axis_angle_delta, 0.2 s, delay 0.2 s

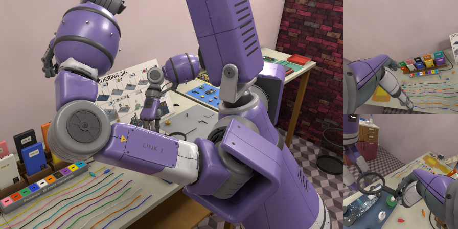R 395 -250 151, -19 2 -98, 7 100 1, 10, tips 15 35 124, 25 63 126, 6 56 124, -10 43 56. L 465 110 541, 0 0 -100, -100 0 0, 96, tips 15 12 123, 21 -106 124, 4 -106 125, -13 -107 122. Base. Camera -5 725 877, 28 -81 -52, -94 -34 3

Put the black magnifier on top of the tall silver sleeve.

right position: -2.1 -4.6 0.4; rotation: -0.03 0.07 -1.00 14.1; gripper: 0.0; thumb: 0.3 1.8 -0.7; index: -0.3 -1.6 -0.6; middle: 0.0 -0.4 -0.1; ring: 0.0 0.0 0.0
left position: 0.0 0.0 0.0
